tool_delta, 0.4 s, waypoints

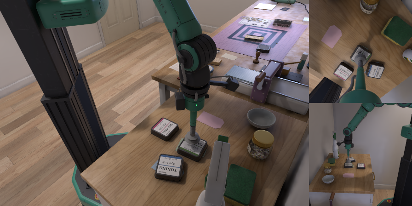R 71 486 410, 0 100 0, 8 0 -100, 40. Camera 532, -5 64 77, 100 8 0

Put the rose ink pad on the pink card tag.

R457448475501500500500
